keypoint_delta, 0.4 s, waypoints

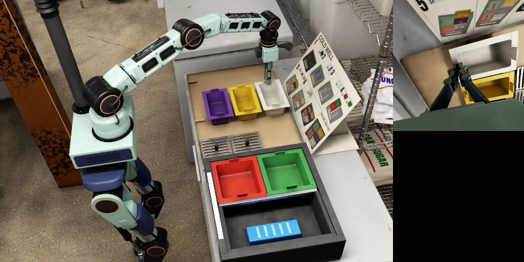R 195 1223 1470, 1 100 0, 13 0 -99, 3. Base. Camera 1316, -6 72 70, 100 9 0

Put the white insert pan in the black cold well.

R496393487501499494499499503 B500500500
